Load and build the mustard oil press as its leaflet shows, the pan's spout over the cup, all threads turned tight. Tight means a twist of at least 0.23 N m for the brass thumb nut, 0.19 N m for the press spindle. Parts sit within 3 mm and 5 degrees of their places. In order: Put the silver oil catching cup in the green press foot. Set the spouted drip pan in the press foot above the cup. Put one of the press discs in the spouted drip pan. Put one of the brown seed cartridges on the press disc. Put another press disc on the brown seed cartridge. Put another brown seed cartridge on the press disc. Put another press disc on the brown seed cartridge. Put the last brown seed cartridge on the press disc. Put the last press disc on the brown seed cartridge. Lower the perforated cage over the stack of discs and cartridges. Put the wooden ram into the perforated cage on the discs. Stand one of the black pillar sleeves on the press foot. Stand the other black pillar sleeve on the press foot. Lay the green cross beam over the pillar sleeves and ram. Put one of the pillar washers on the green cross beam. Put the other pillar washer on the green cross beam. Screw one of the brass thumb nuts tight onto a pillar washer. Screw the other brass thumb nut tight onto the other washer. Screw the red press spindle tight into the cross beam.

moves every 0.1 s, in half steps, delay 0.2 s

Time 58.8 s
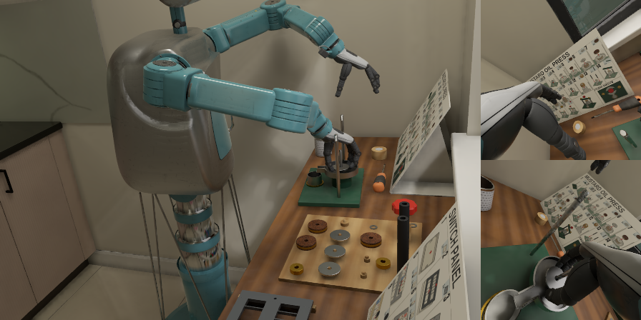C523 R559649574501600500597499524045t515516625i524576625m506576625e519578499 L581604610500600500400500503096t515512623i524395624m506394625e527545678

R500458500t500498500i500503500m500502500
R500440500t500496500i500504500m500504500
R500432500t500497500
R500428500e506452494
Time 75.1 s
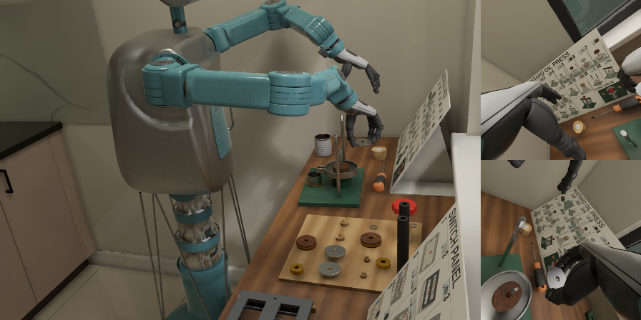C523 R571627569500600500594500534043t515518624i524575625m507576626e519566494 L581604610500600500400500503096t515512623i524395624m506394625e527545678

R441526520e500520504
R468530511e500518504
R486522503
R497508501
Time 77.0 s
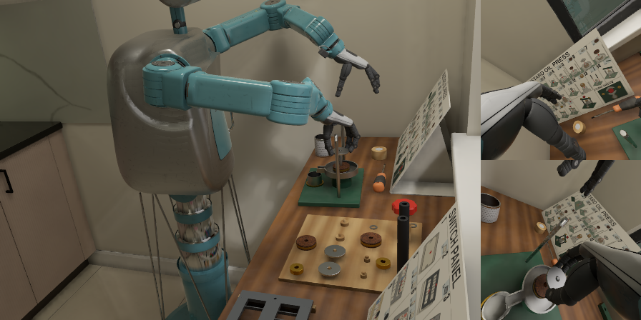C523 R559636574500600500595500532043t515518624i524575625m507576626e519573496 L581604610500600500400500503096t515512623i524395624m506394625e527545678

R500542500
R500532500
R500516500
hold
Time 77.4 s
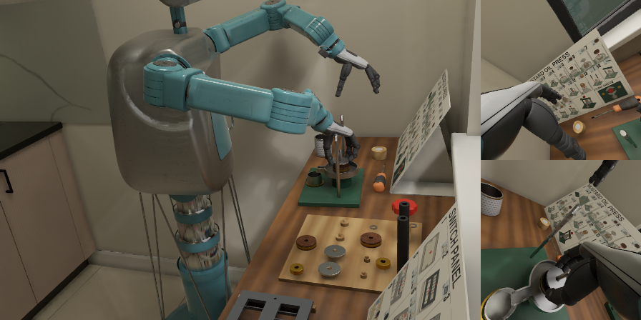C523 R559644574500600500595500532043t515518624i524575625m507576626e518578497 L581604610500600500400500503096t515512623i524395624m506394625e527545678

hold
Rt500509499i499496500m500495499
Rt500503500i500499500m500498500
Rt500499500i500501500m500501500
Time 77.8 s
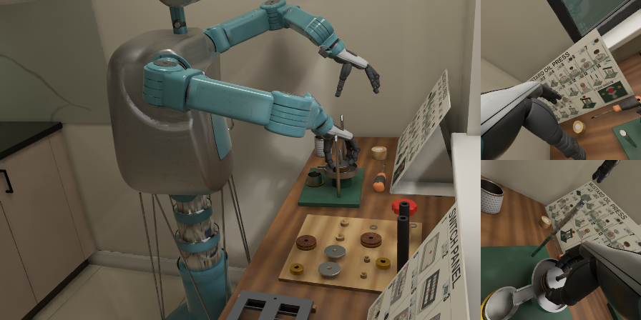C523 R559646574500600500595500532043t515518624i524575625m507576626e517579497 L581604610500600500400500503096t515512623i524395624m506394625e527545678

R500498500t500499500i500501500
R500480500t500498500i500502500m500502500e504482498
R500456500t500498500i500502500m500502500e506468494
R500436500t500495500i500506500m500506500e505460491
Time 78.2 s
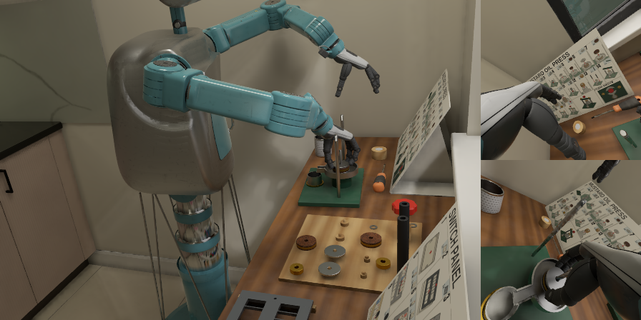C523 R559645574500600500595500532046t515516624i524576626m507578626e518578497 L581604610500600500400500503096t515512623i524395624m506394625e527545678

R500426500t500494500i500507500m500507500e505456491
R500414500500498500500e505446491
R500404500500496500500m500502500
R499396495500494500500
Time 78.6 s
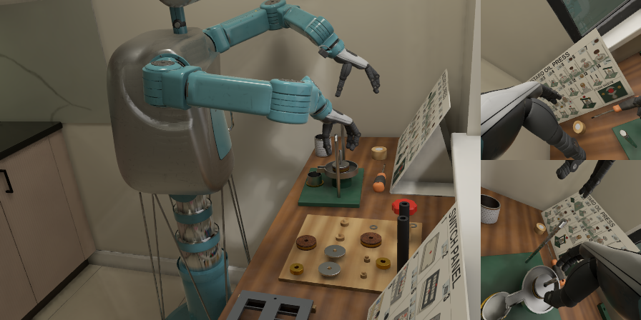C523 R559633574500600500595500532057t515511624i524582626m507583626e519572496 L581604610500600500400500503096t515512623i524395624m506394625e527545678

R496398484499492502500
R494422456499492502500
R489452430502490501500e462470428
R482488407502492501500e449488415
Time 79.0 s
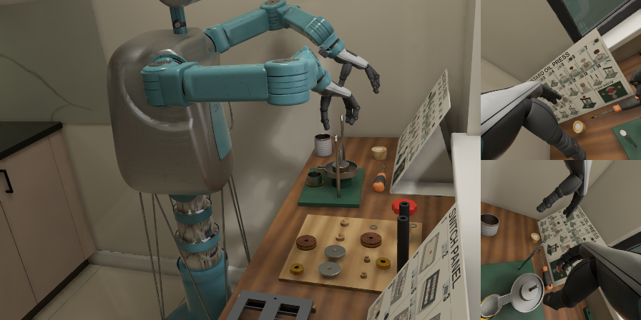C523 R558610570500600500593500537060t515509624i524584626m507584626e517558489 L581604610500600500400500503096t515512623i524395624m506394625e527545678

R477510395500492500500
R468524394499494502500
R460526396499494502500
R454528399500492500500
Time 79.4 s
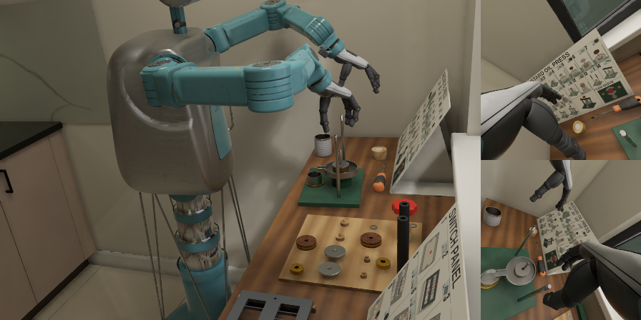C523 R553611549500600500591499542060t515509624i524584626m507584626e504558471 L581604610500600500400500503096t515512623i524395624m506394625e527545678

R447528402500492500500
R443528405499492502500e396504437
R441528408499492502500
R439532412500492500500
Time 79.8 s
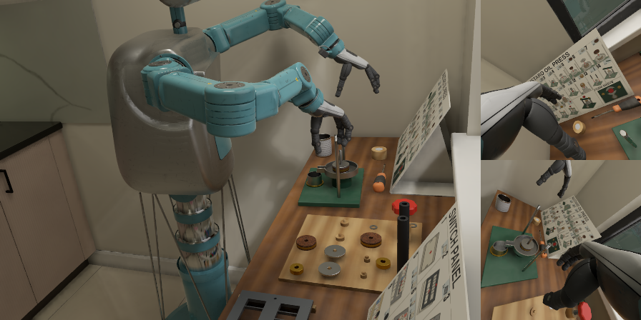C523 R544615532501600500588499547060t515509624i524584626m507584626e489561458 L581604610500600500400500503096t515512623i524395624m506394625e527545678

R438538413499492502500
R442552418499492502500
R449566427499492502500
R457584439500492500500
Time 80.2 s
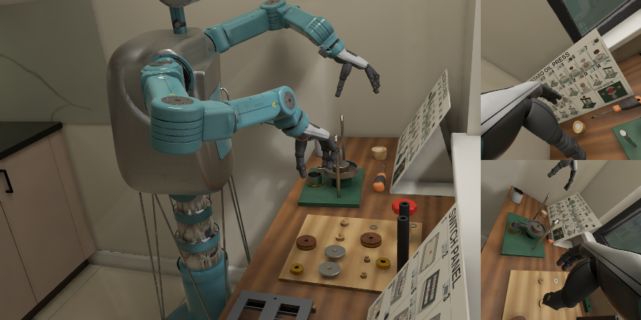C523 R531623513501600500585500552060t515509624i524584626m507584626e465562448 L581604610500600500400500503096t515512623i524395624m506394625e527545678

R468596452500492500500
R476602469500492500500
R487598483499494502500
R494580491499494502500
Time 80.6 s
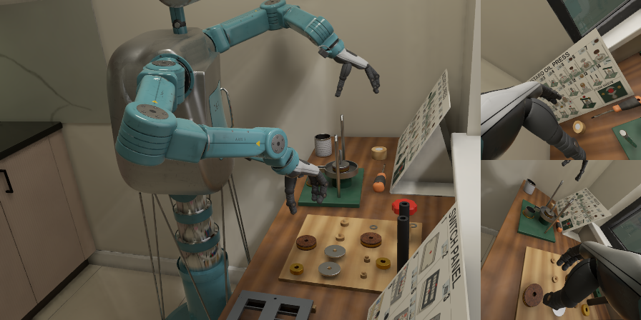C523 R523641502501600500582499557060t515509624i524584626m507584626e451564447 L581604610500600500400500503096t515512623i524395624m506394625e527545678

R498556496
R500530500
hold
R500500500
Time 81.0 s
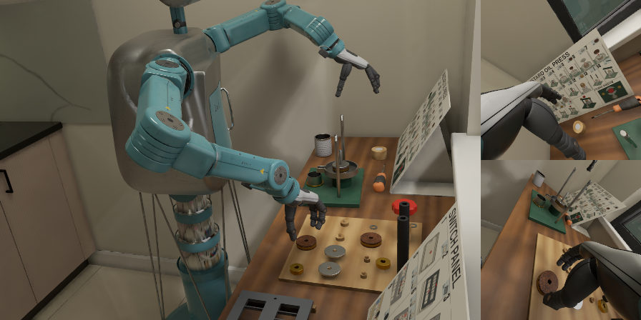C523 R522656500500600500580500560060t515509624i524584626m507584626e456568448 L581604610500600500400500503096t515512623i524395624m506394625e527545678

hold
hold
R502516501t500503500i500497500m500497500
R502532501t500504500i499498500m500498499
R502536501t500503500m500497500
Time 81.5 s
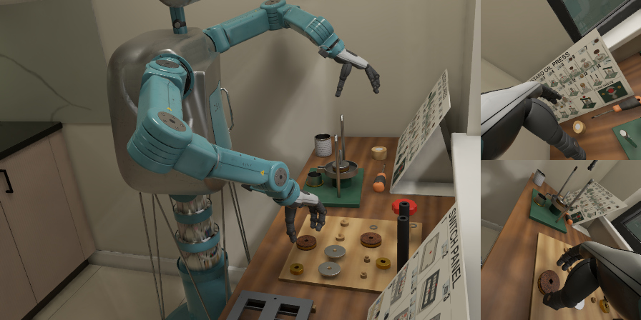C523 R522656500500600500580500560060t515509624i524584626m507584626e457569448 L581604610500600500400500503096t515512623i524395624m506394625e527545678

R500526500t500504500i500499500m500498500
R500514500t500507500i500496500m500496500
Rt499500500i500499500m500499500
Rt500498500m500501500
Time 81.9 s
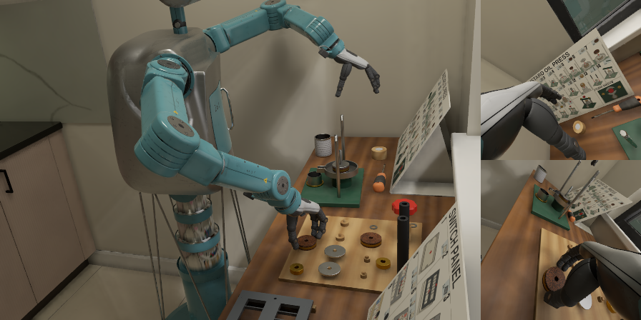C523 R522662500500600500580500560054t515513624i524582626m507581626e459571448 L581604610500600500400500503096t515512623i524395624m506394625e527545678

hold
Rm500501500
Rt500505500i500495500m500495500
Rt500505500
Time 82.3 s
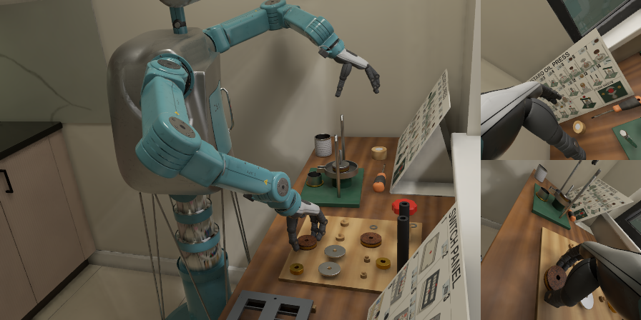C523 R522663500500600500580500560053t515513624i524581625m507581625e459571448 L581604610500600500400500503096t515512623i524395624m506394625e527545678

Rt500505500i500495500m500495500
Rt500499500i500495500m500495500
Rt500504499i500498499m500498499
Rt501511498i500496499m500496498
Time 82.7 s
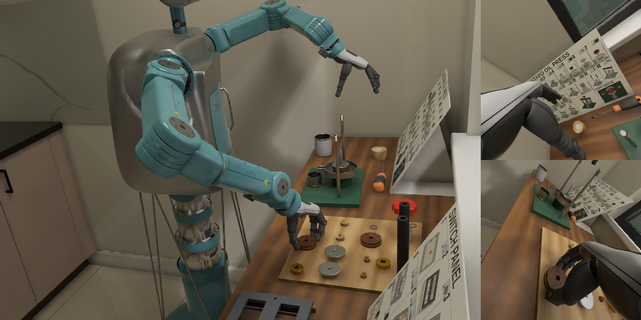C523 R522663500500600500580500560045t515516625i524576626m507576626e459571448 L581604610500600500400500503096t515512623i524395624m506394625e527545678

Rt501518497i499495499m500495498
Ri499494499m500493498
R500492500t501516497i499492499m500492498
R500482500e497488498
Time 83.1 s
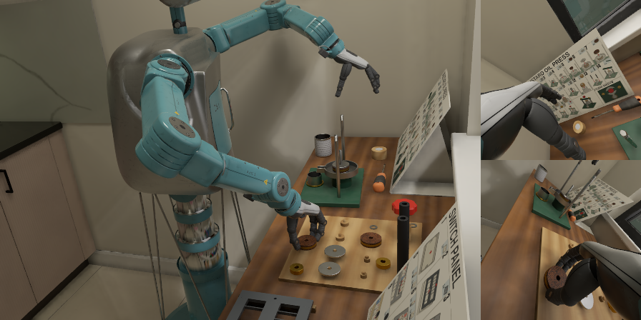C523 R522663500500600500580500560043t515518624i524576625m507576625e459571448 L581604610500600500400500503096t515512623i524395624m506394625e527545678

R500472504e495484497
R502468513
R500466531500502500500
R502464555
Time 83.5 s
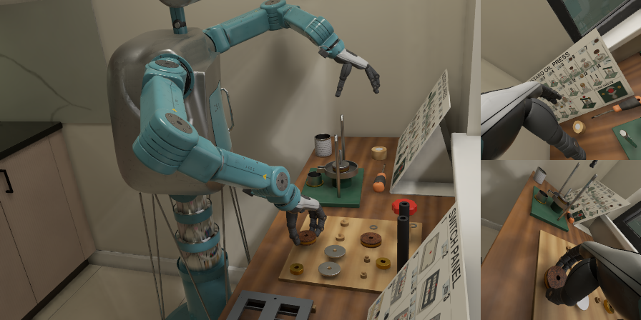C523 R522658501500600500580500560043t515518624i524575625m507576625e458569448 L581604610500600500400500503096t515512623i524395624m506394625e527545678

R502464578500504500500
R502464593500506500500
R501464599500508500500
R502464602500506500500
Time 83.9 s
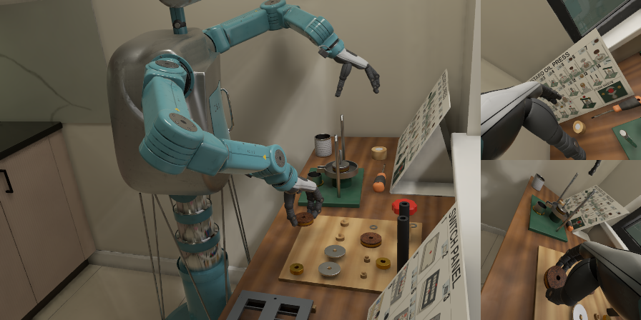C523 R523650516500600500582500557043t515518624i524575625m507576625e464571449 L581604610500600500400500503096t515512623i524395624m506394625e527545678

R503464603501506498500
R503464603503506499500e590528545
R506464602502506501500e598524557
R512464599500506500500e601522568
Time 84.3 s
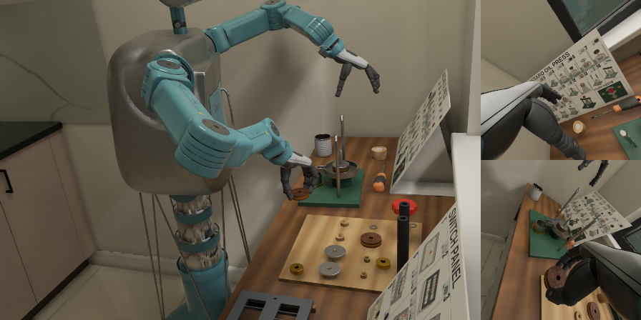C523 R523643537500600500585500553043t515518624i524575625m507576625e480577456 L581604610500600500400500503096t515512623i524395624m506394625e527545678

R522464598500506500500e598518578
R534462593500506500500e592508584
R550462584500506500500e580498584
R564466572500506500500e566490575
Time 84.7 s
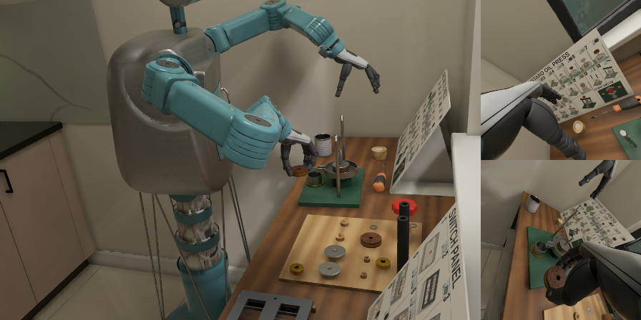C523 R528635557500600500587500549043t515518624i524575625m507576625e500581471 L581604610500600500400500503096t515512623i524395624m506394625e527545678

R580468558501506498500e552482564
R591472543501506498500
R593478531501506498500
R590490524501506498500
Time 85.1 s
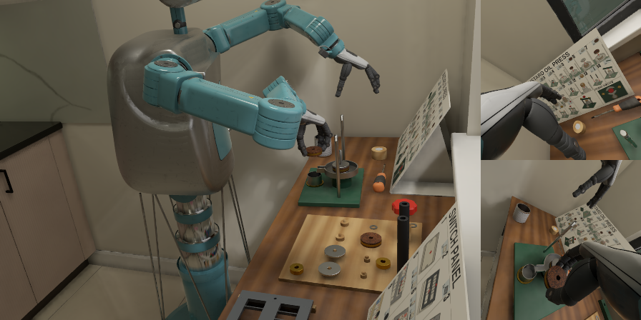C523 R543629569500600500589500545043t515518624i524575625m507576625e512578485 L581604610500600500400500503096t515512623i524395624m506394625e527545678

R573504519
R545518511501502498500
R520522505
hold
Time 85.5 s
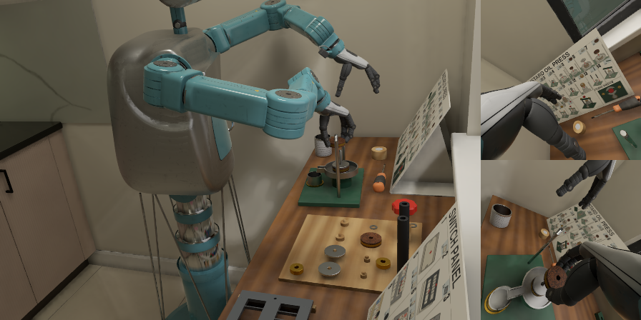C523 R558629573500600500591500542043t515518624i524575625m507576625e516577492 L581604610500600500400500503096t515512623i524395624m506394625e527545678

hold
hold
hold
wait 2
R500500500499502502500
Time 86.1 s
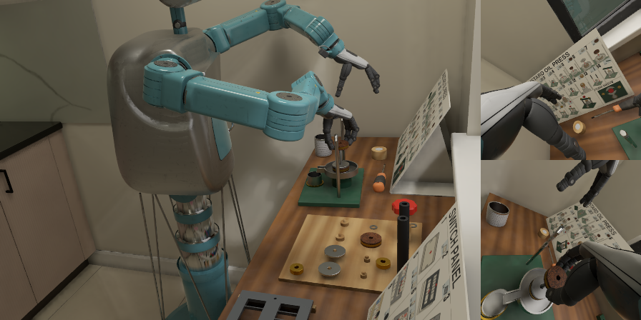C523 R559631574501600501591499542043t515518624i524575625m507576625e516578492 L581604610500600500400500503096t515512623i524395624m506394625e527545678

hold
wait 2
R500504500
R498510499
R498514499
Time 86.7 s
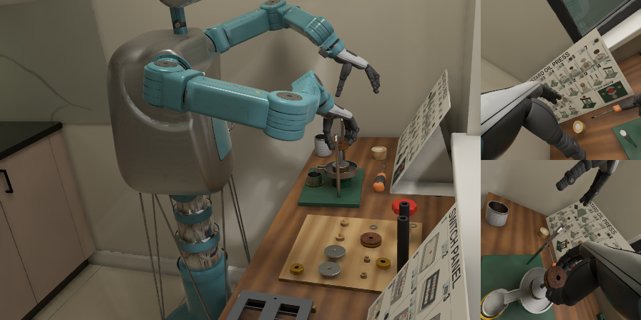C523 R559631574500600500591500541043t515518624i524575625m507576625e516578493 L581604610500600500400500503096t515512623i524395624m506394625e527545678

R500514500
R500522500e499506502
R500534500e496510502
R500540500
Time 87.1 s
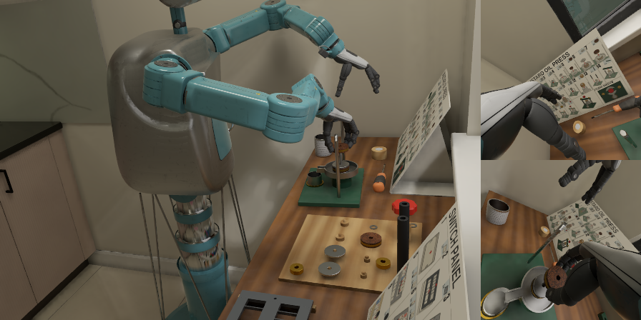C523 R559634574500600500591500541043t515518624i524575625m507576625e516580493 L581604610500600500400500503096t515512623i524395624m506394625e527545678

R500542500
R500534500
R500524500
R500512500
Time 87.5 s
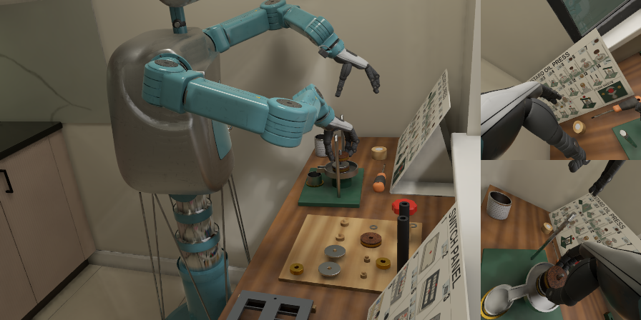C523 R559641574500600500591500541043t515518624i524575625m507576625e515583494 L581604610500600500400500503096t515512623i524395624m506394625e527545678

hold
hold
hold
Rt500508499i500496499m500496499
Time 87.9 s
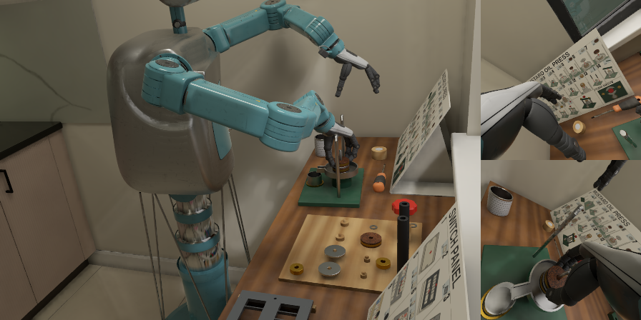C523 R559644574500600500591500541043t515518624i524575625m507576625e514585494 L581604610500600500400500503096t515512623i524395624m506394625e527545678

Rt499500500i500499500m500499500
Rt500499500i500501500m500501500
R500496500t500499500i500502500m500502500
R500478500t500498500i500503500m500502500
R500456500t500498500i500503500m500503500
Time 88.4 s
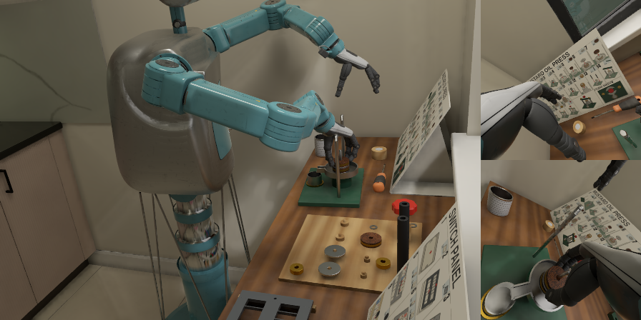C523 R559644574500600500591500541046t515516624i524577625m507578625e514585494 L581604610500600500400500503096t515512623i524395624m506394625e527545678

R500436500t500493500i500506500m500506500
R500424500t500494500e511456493
R500408500e513444494
R499398497e510442492
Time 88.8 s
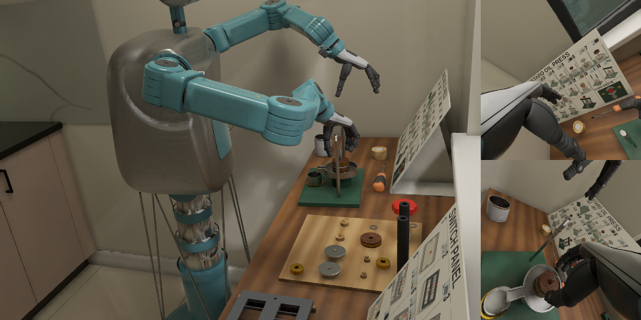C523 R559632574500600500591500541057t515511624i524582625m507583625e516579493 L581604610500600500400500503096t515512623i524395624m506394625e527545678

R497404482i500501500e501446482
R491422462
R483448431
R477474407
